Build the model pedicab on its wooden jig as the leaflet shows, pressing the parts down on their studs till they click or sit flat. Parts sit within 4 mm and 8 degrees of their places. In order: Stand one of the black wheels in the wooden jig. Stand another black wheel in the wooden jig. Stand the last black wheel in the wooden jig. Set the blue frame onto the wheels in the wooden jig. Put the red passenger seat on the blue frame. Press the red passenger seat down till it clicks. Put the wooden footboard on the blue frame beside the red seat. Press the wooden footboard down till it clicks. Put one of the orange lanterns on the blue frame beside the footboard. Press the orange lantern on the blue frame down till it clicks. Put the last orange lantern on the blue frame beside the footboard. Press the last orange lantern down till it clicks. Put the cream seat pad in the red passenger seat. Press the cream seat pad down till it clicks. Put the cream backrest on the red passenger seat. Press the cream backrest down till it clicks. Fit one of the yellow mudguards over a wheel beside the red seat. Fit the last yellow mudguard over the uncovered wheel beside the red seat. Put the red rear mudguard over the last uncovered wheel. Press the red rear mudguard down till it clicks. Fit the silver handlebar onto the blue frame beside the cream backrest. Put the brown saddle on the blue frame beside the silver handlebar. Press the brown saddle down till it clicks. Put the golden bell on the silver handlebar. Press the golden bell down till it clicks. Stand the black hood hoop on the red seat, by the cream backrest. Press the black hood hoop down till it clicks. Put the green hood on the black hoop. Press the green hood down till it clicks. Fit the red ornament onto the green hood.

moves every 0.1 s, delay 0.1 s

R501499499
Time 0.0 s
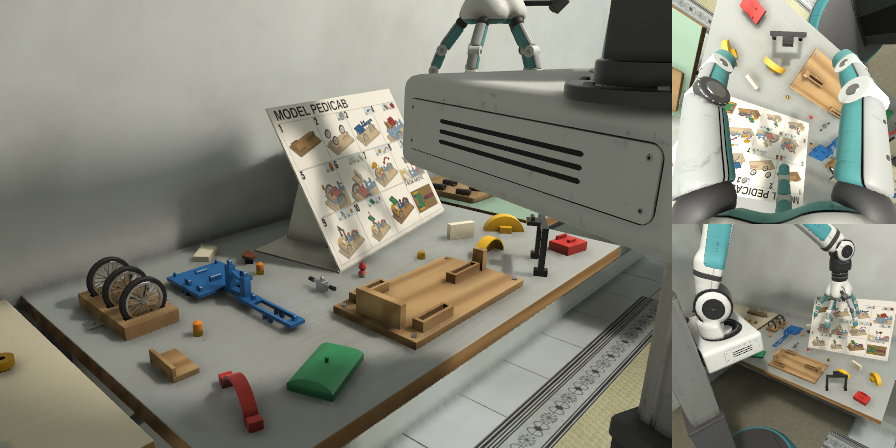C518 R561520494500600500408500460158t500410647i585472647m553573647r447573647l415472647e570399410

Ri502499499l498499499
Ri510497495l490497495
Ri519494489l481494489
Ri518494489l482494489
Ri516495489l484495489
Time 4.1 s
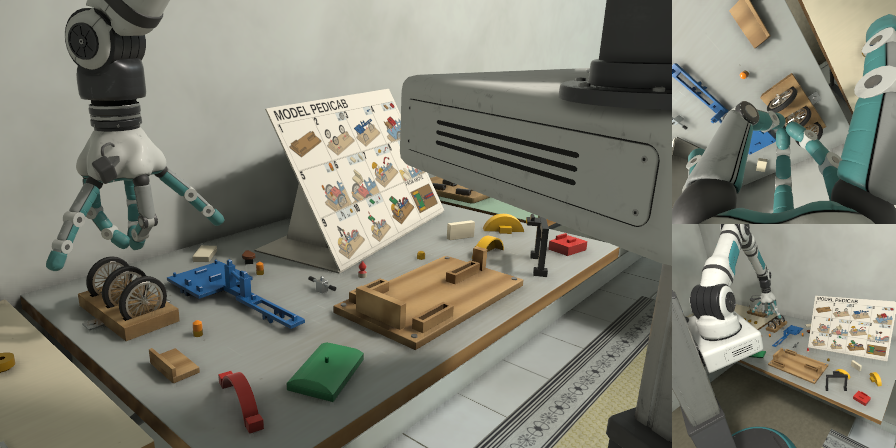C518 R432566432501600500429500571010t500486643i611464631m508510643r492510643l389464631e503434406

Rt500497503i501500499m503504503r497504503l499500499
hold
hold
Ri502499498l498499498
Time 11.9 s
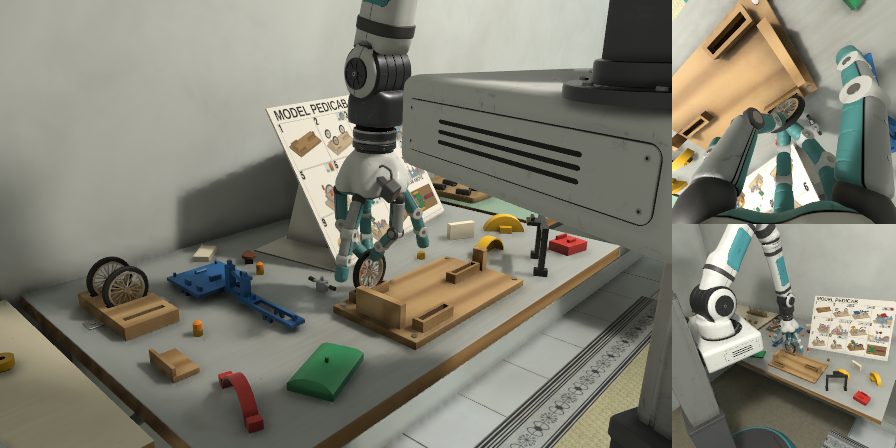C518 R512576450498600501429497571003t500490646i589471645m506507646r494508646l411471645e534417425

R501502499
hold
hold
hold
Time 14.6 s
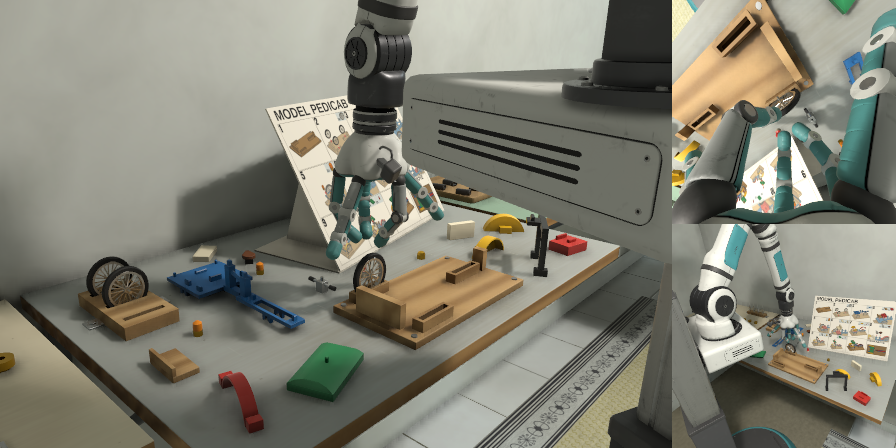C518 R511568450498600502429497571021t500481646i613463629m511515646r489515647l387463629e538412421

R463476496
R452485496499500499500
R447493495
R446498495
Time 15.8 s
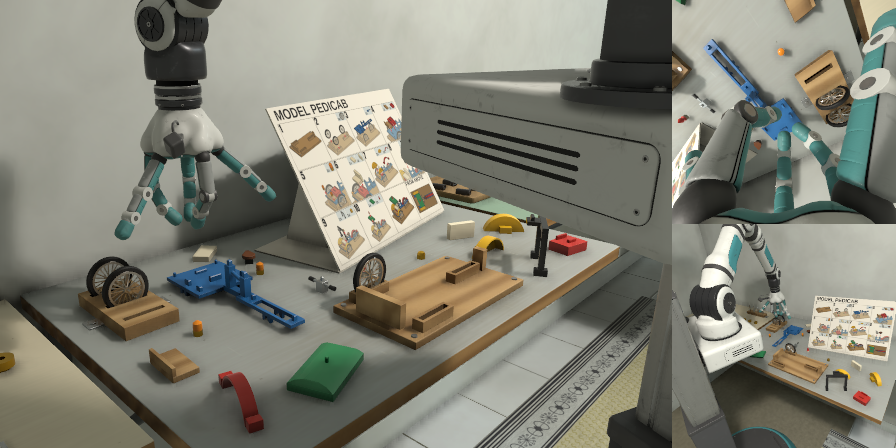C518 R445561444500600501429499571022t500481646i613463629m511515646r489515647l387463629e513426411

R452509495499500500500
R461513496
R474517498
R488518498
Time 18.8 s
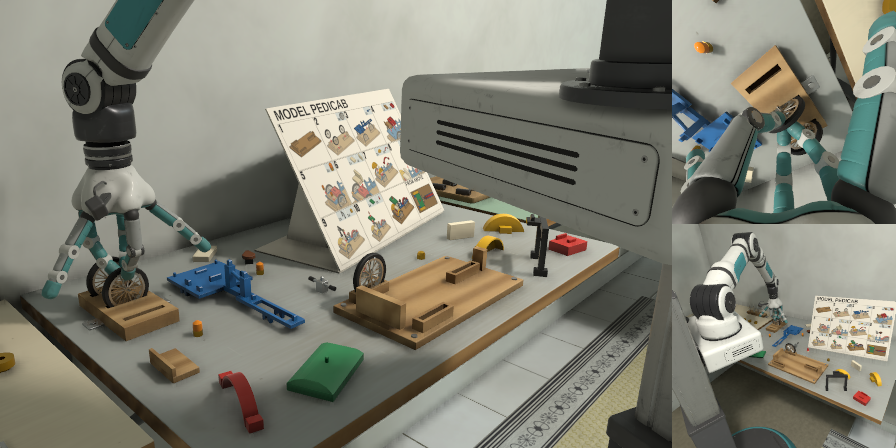C518 R424580443500600500429500571005t500489646i611464631m507508646r494508647l390464631e497452412

Ri494502505l506502505
Rt500527479i494502505m484479481l506502505
Ri494502504l506502504
Ri494502504l506502504
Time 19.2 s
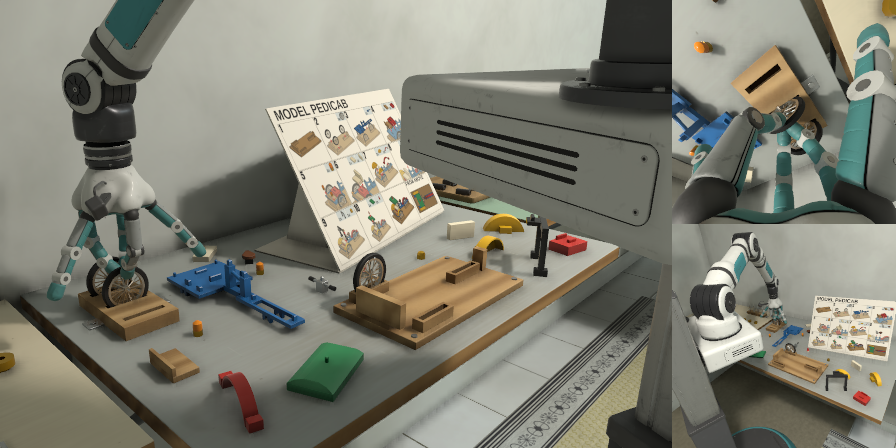C518 R424580443500600500429500571003t500490645i604466637m506508646r495508646l397466637e497452412

Rl506502504
R501491499i494502503m485479481l506503504
R501478499
R509468501500501500500i495502503
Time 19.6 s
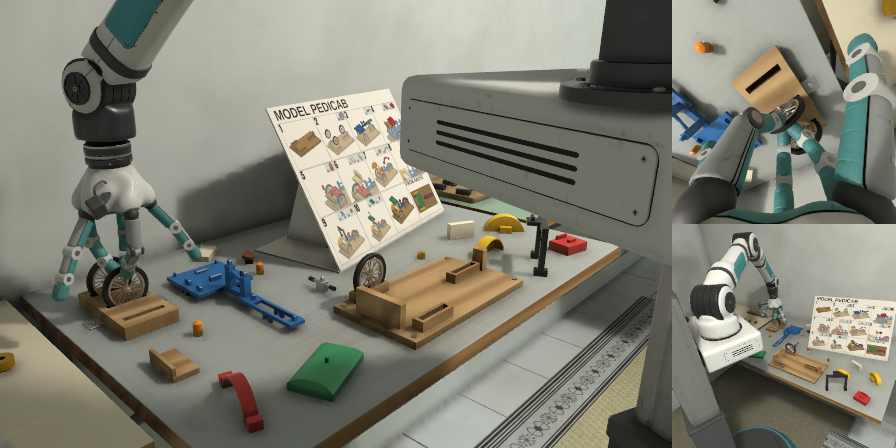C518 R424579443500600500429500571003t500490645i598468641m506508646r495508646l404468642e497451412

R523466504499501499500i494502503l502501501
R536470507
R545477510498500499500
R551484511498500498500l502500501
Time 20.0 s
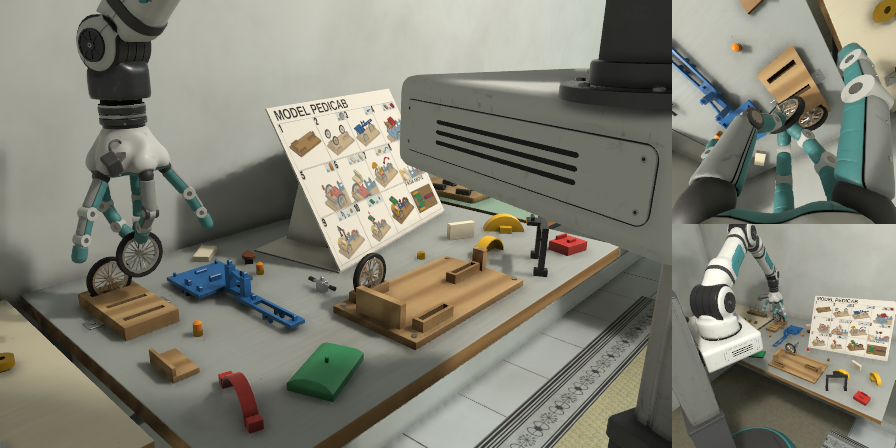C518 R432566445501600499430501571003t500490645i591471645m506508646r495508646l407470644e504438412

R553489511
R552491510499500498500
R552491511498500498500
R553492511498500498500
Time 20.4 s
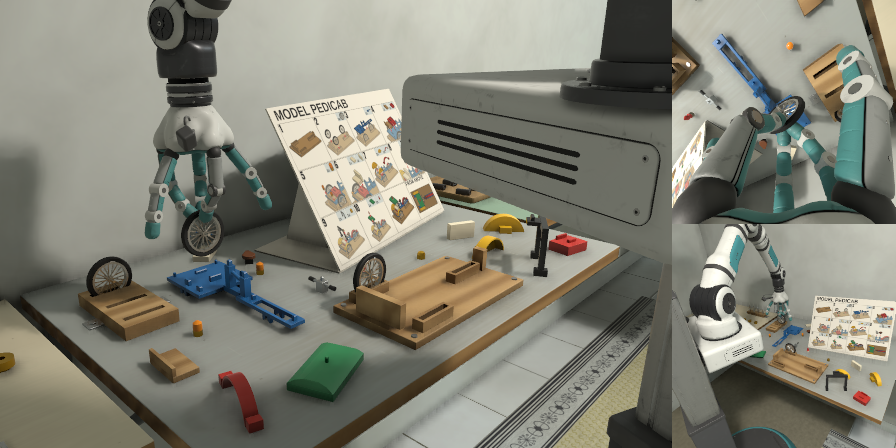C518 R454560449502600497430504571003t500490645i589471645m506508646r495508646l409470645e515425414

R553492511499500498500
R552492511499500498500
R553491510498500497500
R553492510
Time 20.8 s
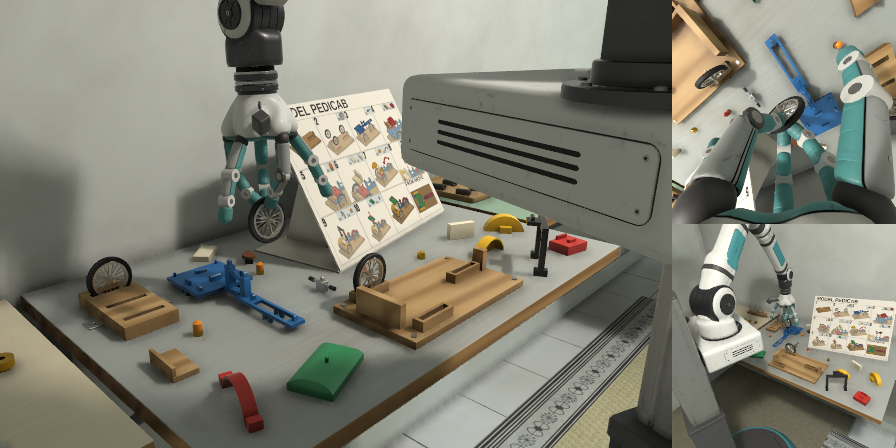C518 R477557454505600494430507571003t500490645i589471645m506508646r495508646l409470645e526417417

R553493511499500498500
R553495511499500498500
R553497511498500498500
R552499511498500498500
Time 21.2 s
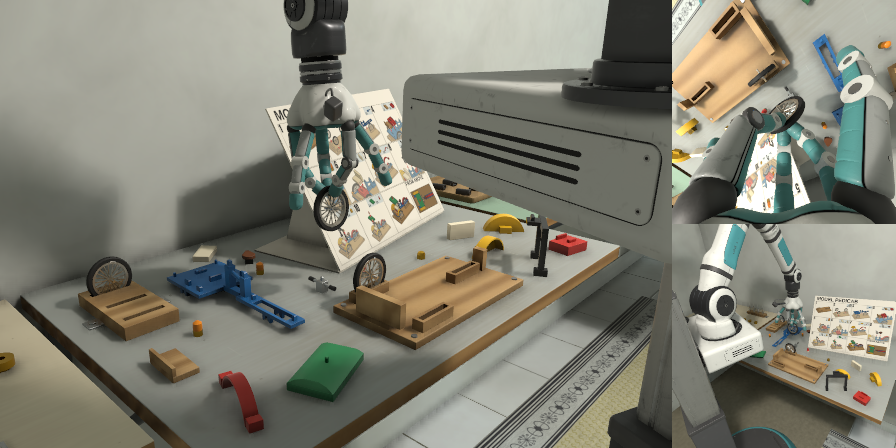C518 R500555459507599492430511571003t500490645i589471645m506508646r495508646l409470645e538411418

R553501511499500498500
R553503511499500498500
R553506511499500498500
R551510511499500498500
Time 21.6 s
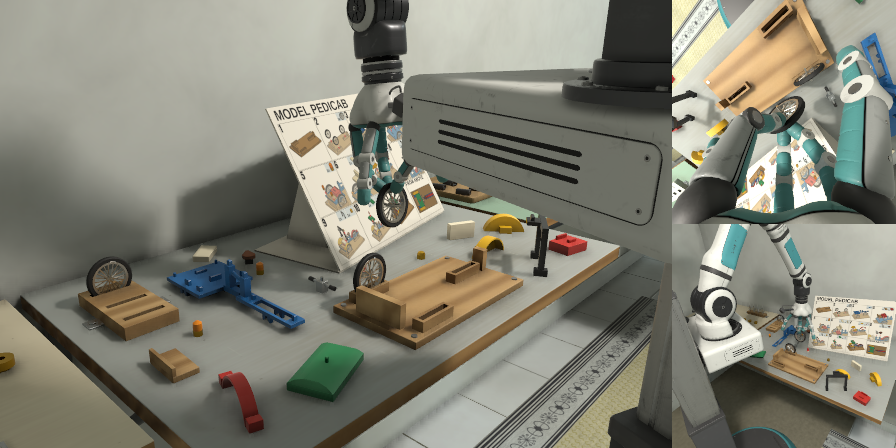C518 R523555464509599489431514571003t500490645i589471645m506508646r495508646l409470645e547409422

R550515510499499497500
R543520509499500498500
R531524507499500498500
R519524504
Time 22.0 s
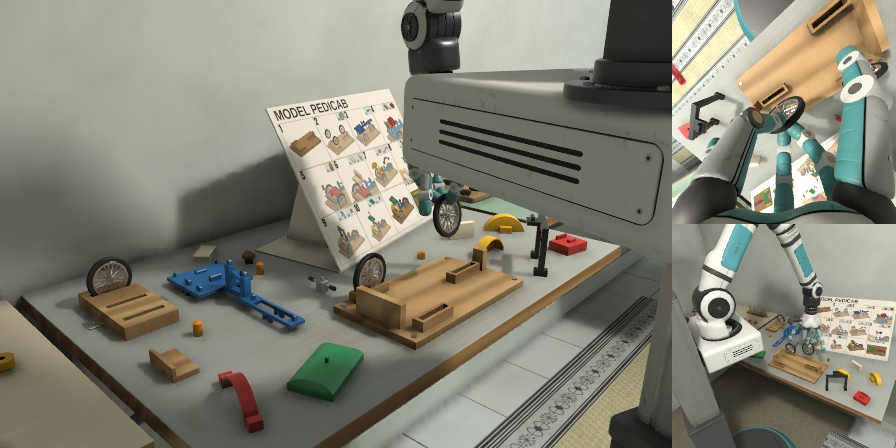C518 R543562468511599487431517570003t500490645i589471645m506508646r495508646l409470645e554411429

R508522501
R503515499
R501506499
hold
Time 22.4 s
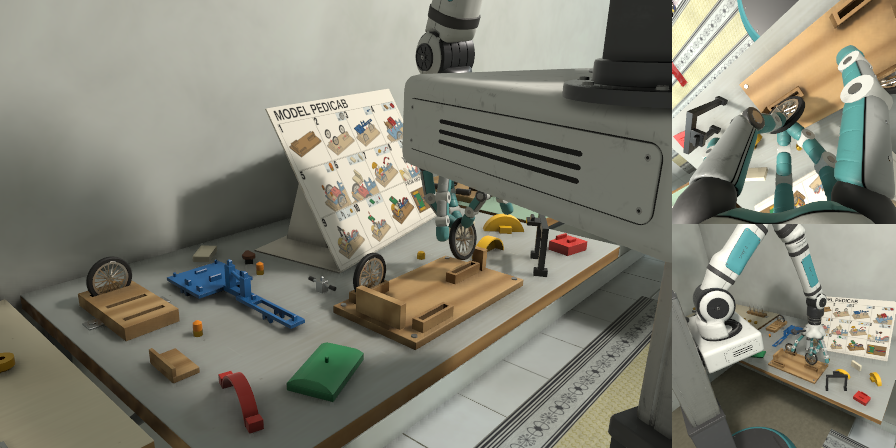C518 R548571469513598487431519570003t500490645i589471645m506508646r495508646l409470645e554417437

hold
R500504500
R500507500
R501507500
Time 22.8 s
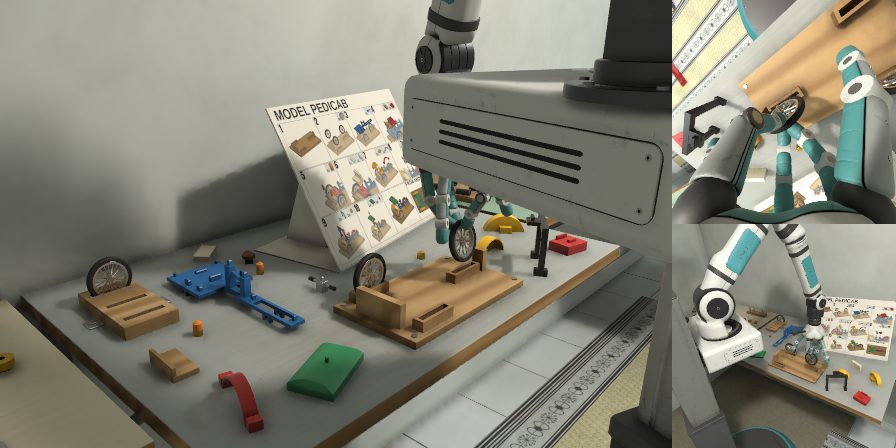C518 R548572470513598487431518570003t500490645i589471645m506508646r495508646l409470645e554418437

R501504500
R500502501
R499500501501500501500
R502500498504500504500
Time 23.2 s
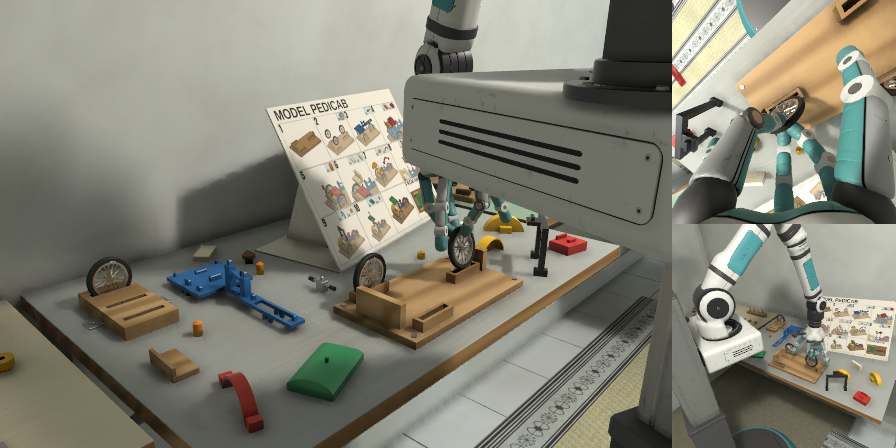C518 R548575470513598487431518570003t500490645i589471645m506508646r495508646l409470645e553420439

R505500494508500508500
R507501492510500511500
R508501492509500510500
R506500496506500506500
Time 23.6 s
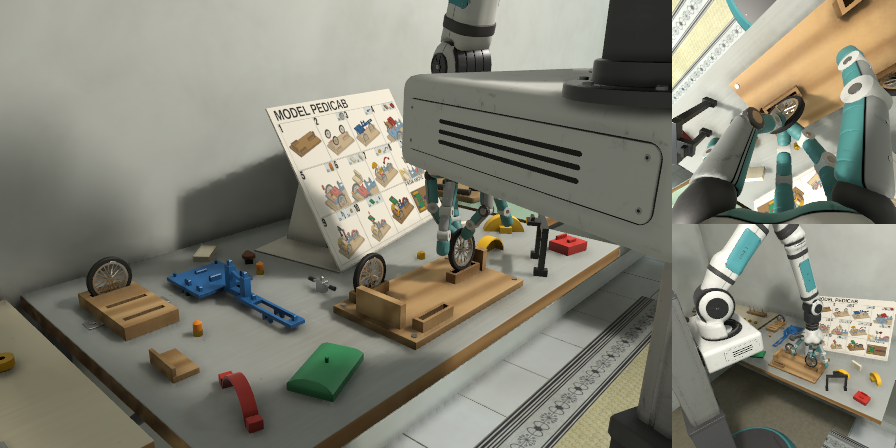C518 R549575468503600497430504571003t500490645i589471645m506508646r495508646l409470645e557417437

R503500499
hold
hold
hold
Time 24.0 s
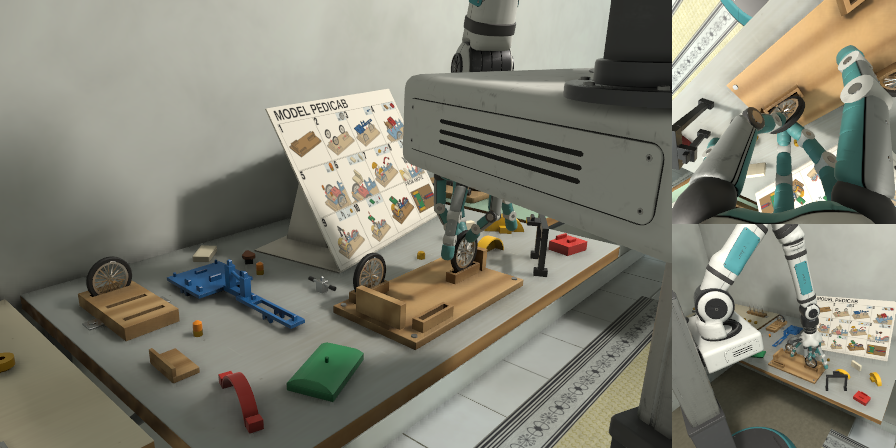C518 R550576468498600502430497571003t500490645i589471645m506508646r495508646l409470645e559416436

hold
R501499498
hold
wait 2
R500502499
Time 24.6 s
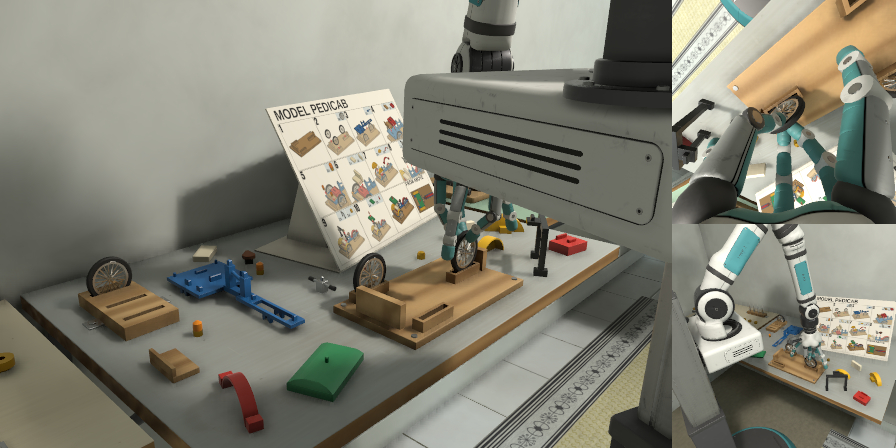C518 R550576467498600502430497571003t500490645i589471645m506508646r495508646l409470645e559416436

R500505499
R501505499
R501504500
R501502500m485479482r516476479
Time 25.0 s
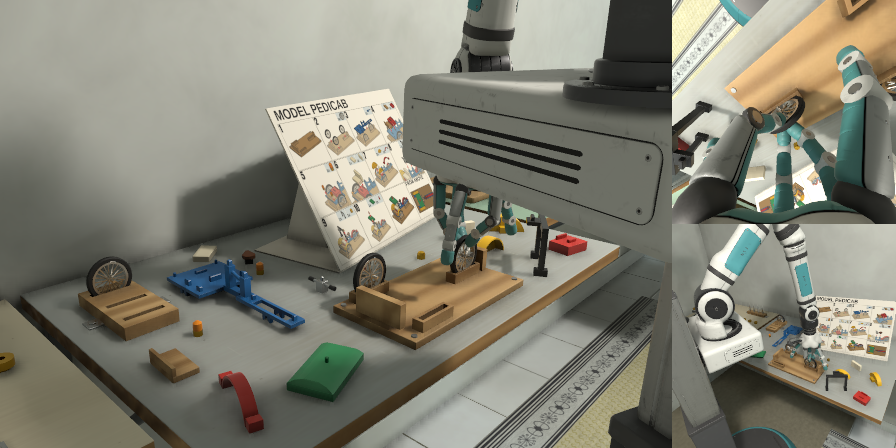C518 R550578467498600502430497571003t500490645i589471645m506508646r495508646l409470645e559417438

hold
R501500499
hold
Rt500521485m489484487r513481485
Rt500507496m496494496r505493496
Rt500499500m500501500r500501500
hold
Rt500500499m500500499r500500499
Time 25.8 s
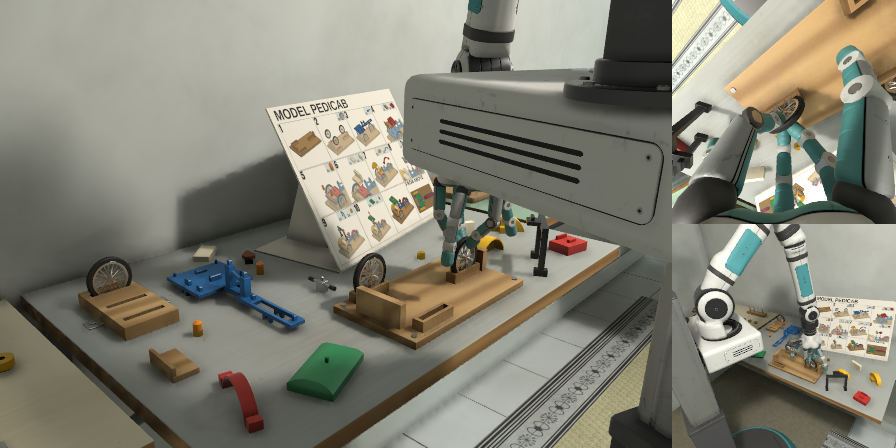C518 R550578468498600502430497571006t500489646i589471645m507509647r494508647l409470645e559418438

Rt500500499m500500499r500500499
Rt500498499m501502499r499502499
Rt500497500m502502500r498502500
Rt500497500
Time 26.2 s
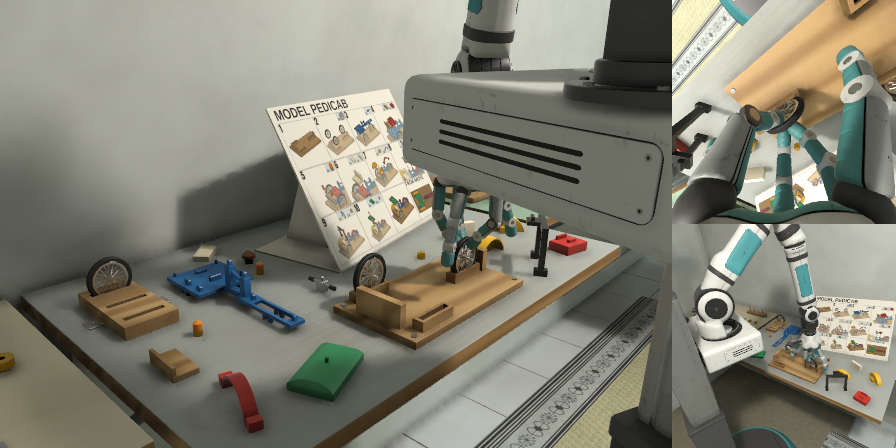C518 R550578467498600502430497571009t500487645i589471645m508510646r493510647l409470645e559418438

Ri508497496m501502500r498503500l493498496
Rt500499501i513496492m501502500l487496492
R501497500i516495490l487496492
R501495500i513496491l488496491
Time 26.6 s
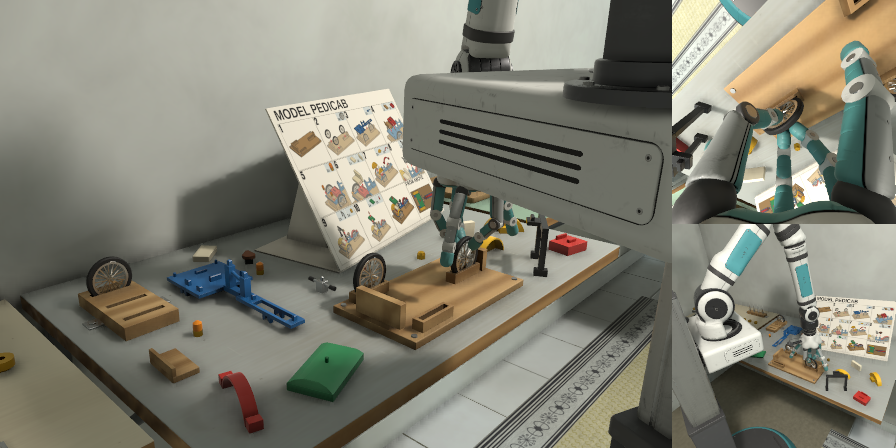C518 R550578467498600502430497571015t500484646i595469642m509512646r491512646l403469642e559418438

R501496499i510496493l491497493
Ri507497494l496499496
Ri505498496l496499497
Rt500499500i503499497l496499497
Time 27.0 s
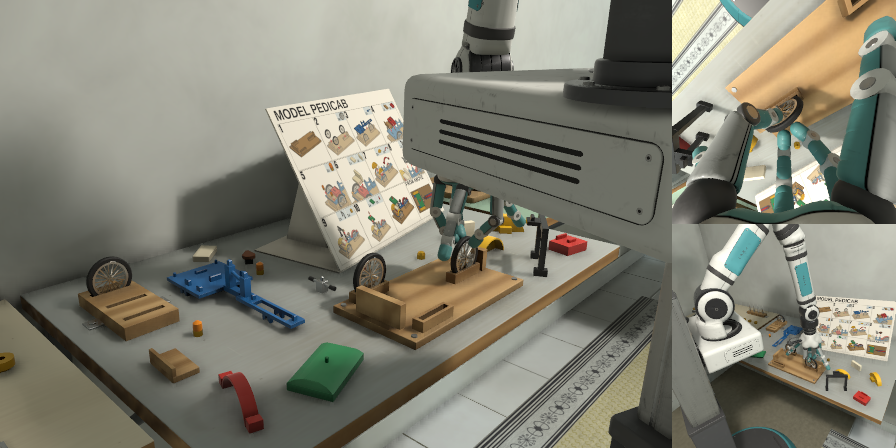C518 R550577467498600502430497571017t500484646i610464632m510513646r490513646l393465634e559417437

R501498500t500497500m501502500r499502500
R501492500l496499496
R501485499l497499497
R501479498
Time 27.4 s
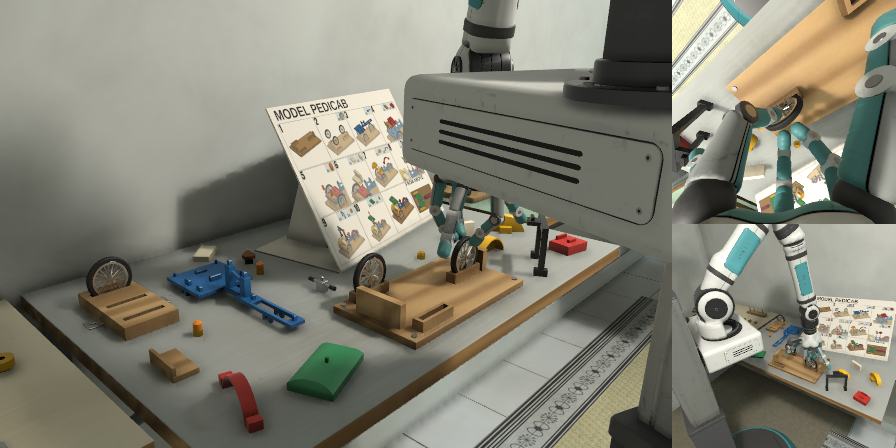C518 R550576468498600502430497571020t500482646i612463629m510514646r490515646l390464631e559416436

R498475499
R485472498
R470472496
R457480494500500499500
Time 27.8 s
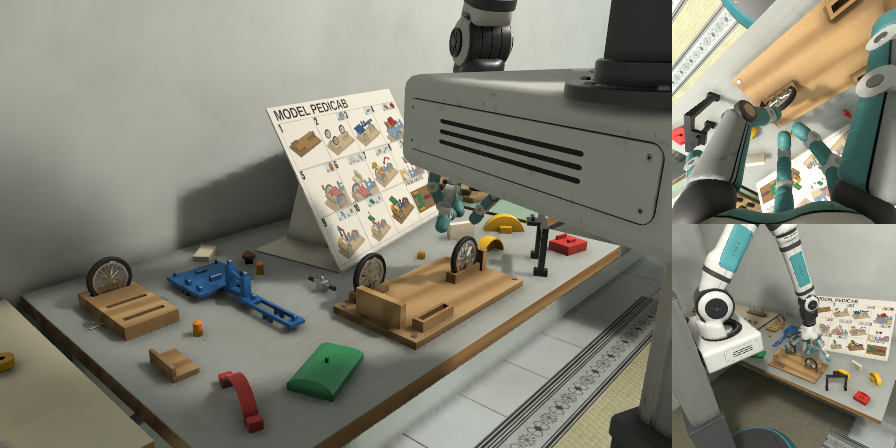C518 R548565467498600502430497571022t500481646i612463629m511515646r489515646l388464630e560409427

R449490493
R446496493
R446499493499500501500
R446500493
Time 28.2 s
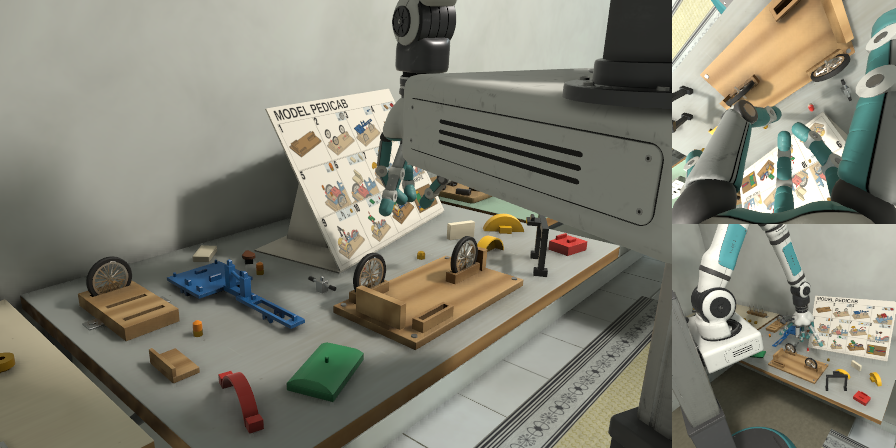C518 R526560465499600502430498571022t500481646i613463629m511515646r489515646l388464629e550408421

R446500493
R446500493
R446500493
R447500493499500500500
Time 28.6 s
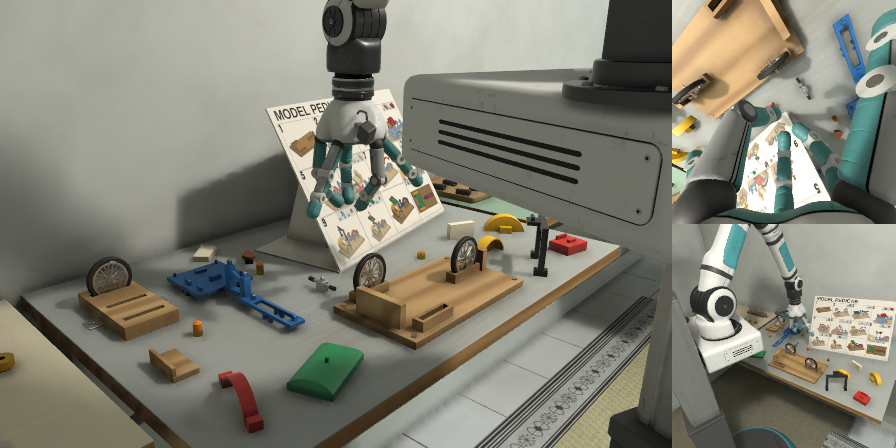C518 R502560462499600502430498571022t500481646i613463629m511515646r489515646l388464629e539411420

R447500493
R447500493
R447500493
R447500493
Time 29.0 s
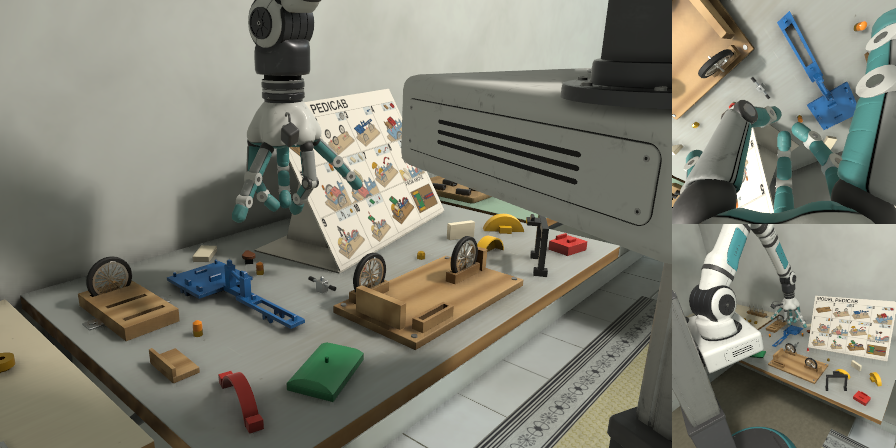C518 R478561459500600501430499571022t500481646i613463629m511515646r489515646l388464629e527418418

R446500493
R446500493
R447500493
R447500494
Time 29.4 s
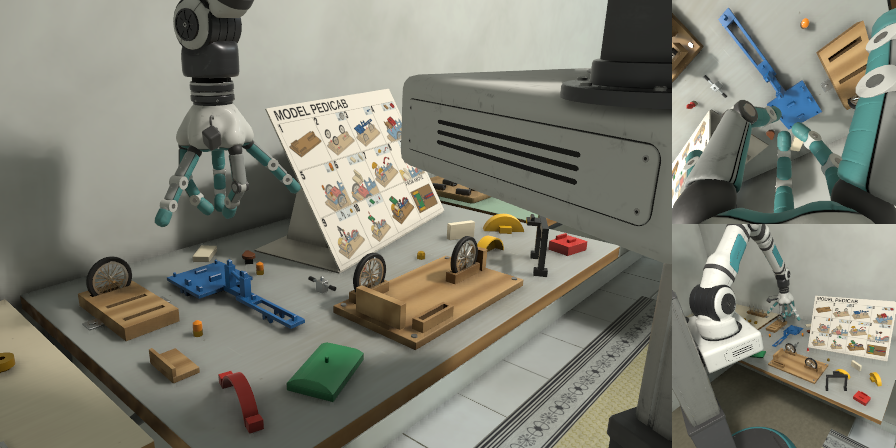C518 R454561456500600501430499571022t500481646i613463629m511515646r489515646l388464629e515426417

R447500494
R447503493499500500500
R449506493
R457511494
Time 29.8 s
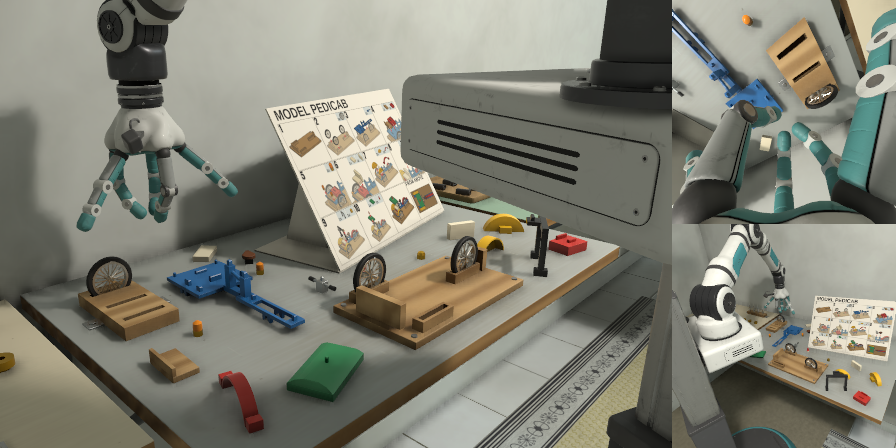C518 R430562454500600500430500571022t500481646i613463629m511515646r489515646l388464629e504440415

R466515495
R481518497
R493517499
R500510500
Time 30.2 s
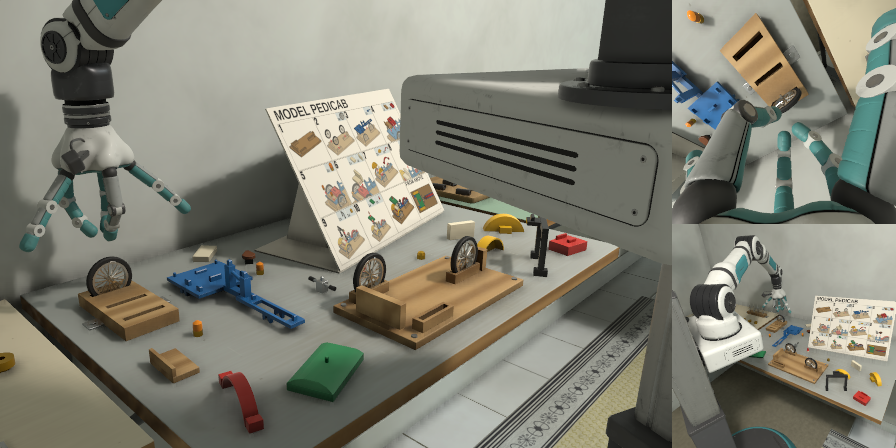C518 R415569452501600500430501571022t500481646i613463629m511515646r489515646l388464629e496456415

R501502500
hold
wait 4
R502498500
hold
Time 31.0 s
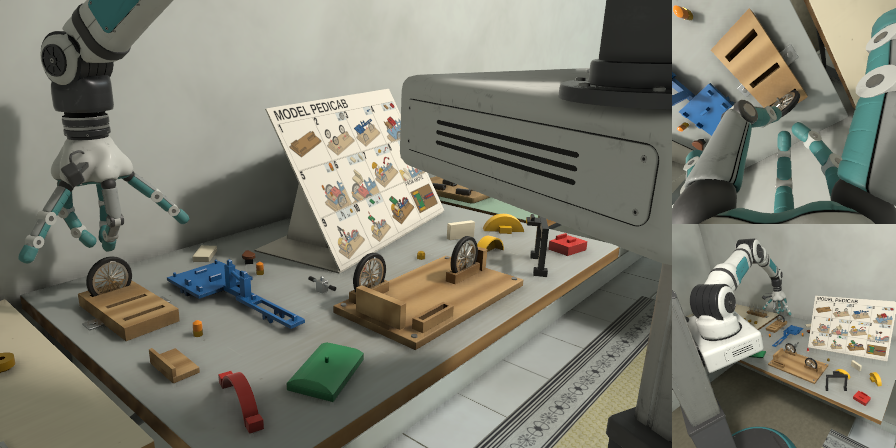C518 R414572452500600500430500571022t500481646i613463629m511515646r489515646l388464629e496458415

hold
hold
R502506500
R503513501
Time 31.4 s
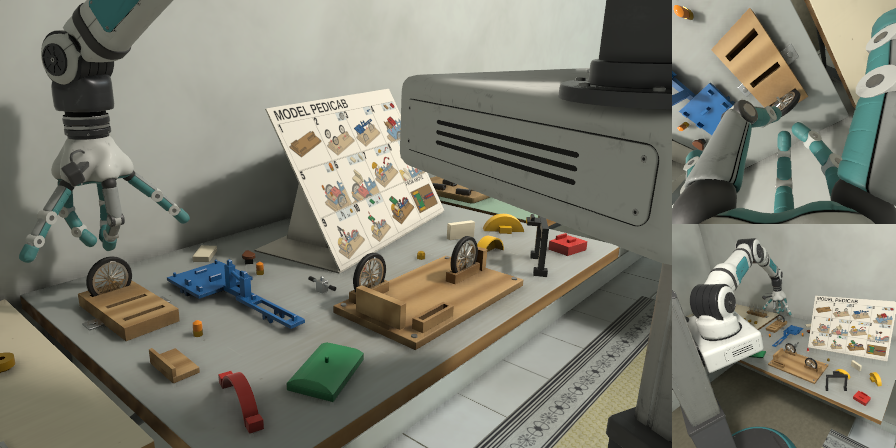C518 R414572452500600500430500571022t500481646i613463629m511515646r489515646l388464629e496458415

R502515501
R501512500
R502510499
R502506499
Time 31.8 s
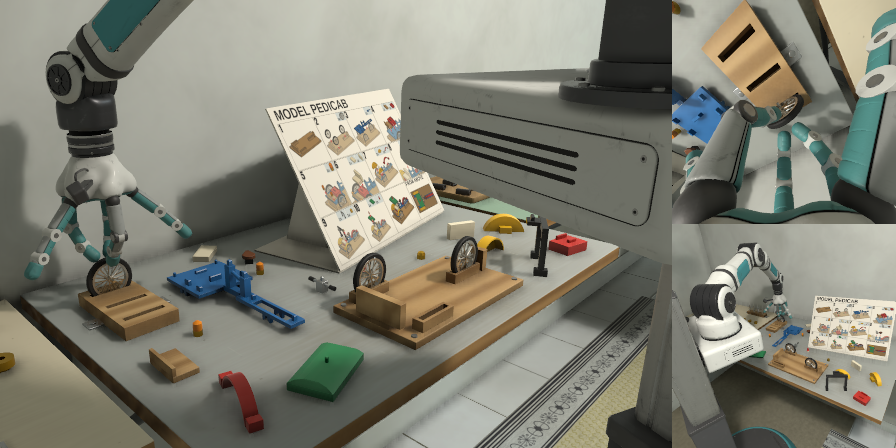C518 R415578452500600500430500571022t500481646i613463629m511515646r489515646l388464629e495462416

hold
hold
hold
Rt500503500m499498500r501497500
Rt500505500m498497500r502496500
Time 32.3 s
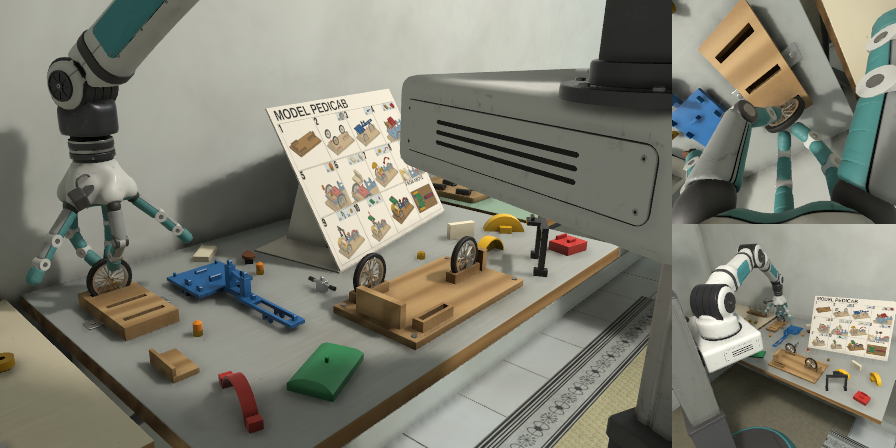C518 R415580452500600500430500571022t500481646i613463629m511515646r489515646l388464629e494464416

Rm498497500
Rt500505500m497496500r503496500
Rt500504500r503496500
Rt500505500m497496500r503496500
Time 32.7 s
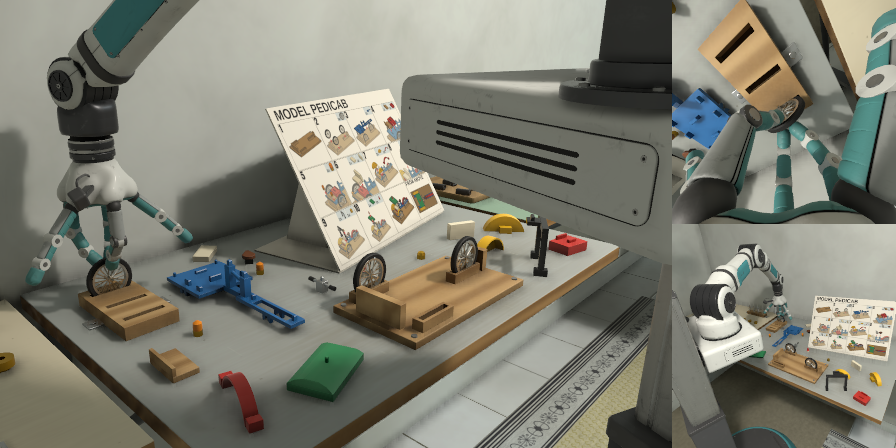C518 R415580452500600500430500571012t500487646i613463629m508511646r492511647l388464629e494464416

Rt500505500m497496500r503496500
Rt500499500m497496500r500500499
Rt500511493i498501502m494492494r507491493l502500502
Rt500523484i495502505m488484486r513483486l506502505
